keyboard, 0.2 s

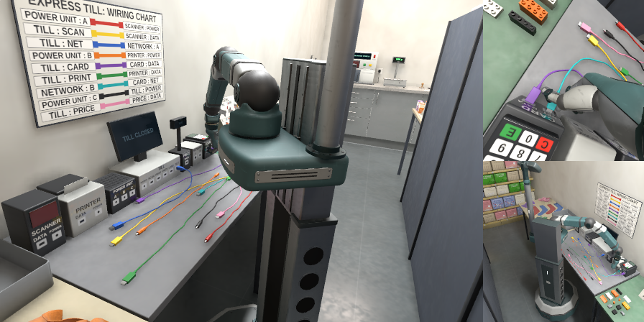R -143 500 1407, -49 80 36, 65 61 -46, 0, tips 62 50 112, 21 42 117, 5 37 70. Base. Camera 1343, 2 36 93, 100 -5 0

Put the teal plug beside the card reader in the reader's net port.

> d1 s4
